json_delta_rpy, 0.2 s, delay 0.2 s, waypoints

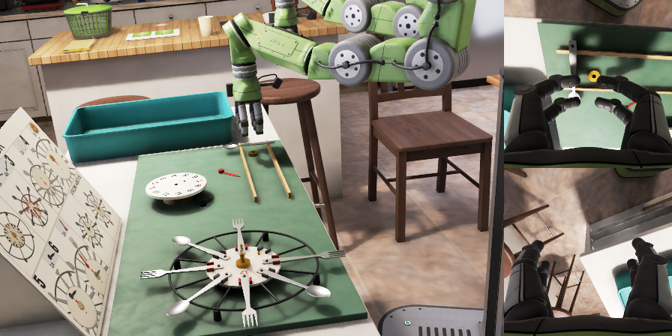R 516 -466 984, 0 0 -100, 0 100 0, 126, tips 18 -74 147, 18 74 147, -18 74 147, -18 -74 147. L 537 3 885, -1 1 -100, -37 93 1, 21, tips 18 19 131, 18 -18 131, -18 -19 131, -18 19 131. Base. Camera 171 1389 1362, 24 -90 -37, -97 -23 -8

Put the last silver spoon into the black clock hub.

{"right": {"position": {"x": -0.2, "y": 1.0, "z": 0.7}, "rotation": {"roll": 0.0, "pitch": -0.1, "yaw": 0.1}, "index": {"index_x": 0.0, "index_y": -0.1, "index_z": 0.0}, "middle": {"middle_x": 0.0, "middle_y": -0.1, "middle_z": 0.0}, "ring": {"ring_x": 0.0, "ring_y": 0.1, "ring_z": 0.0}}, "left": {"position": {"x": 2.9, "y": -28.6, "z": -17.6}, "rotation": {"roll": -0.7, "pitch": -0.5, "yaw": -2.1}, "thumb": {"thumb_x": 0.0, "thumb_y": -0.1, "thumb_z": 0.0}, "index": {"index_x": 0.0, "index_y": -0.1, "index_z": -0.1}, "middle": {"middle_x": 0.0, "middle_y": -0.3, "middle_z": -0.1}, "ring": {"ring_x": 0.0, "ring_y": 0.1, "ring_z": -0.1}}, "base": {"forward": -0.1, "left": 0.0, "turn_left": 0.0}}
